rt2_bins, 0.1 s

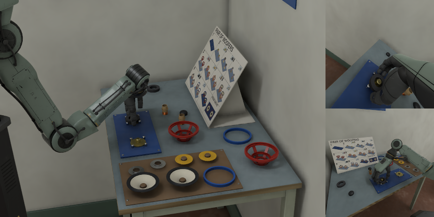R 561 -144 26, 0 0 -100, 82 57 0, 64, tips 19 14 149, 31 97 150, 9 98 150, -13 48 77. Base. Camera -947 -1022 999, 79 39 -48, 42 -91 -5

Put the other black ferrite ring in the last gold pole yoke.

0 128 128 128 128 128 128 112 128 128 128 128 128 128 128 128 128 128 128 129 128 128 128
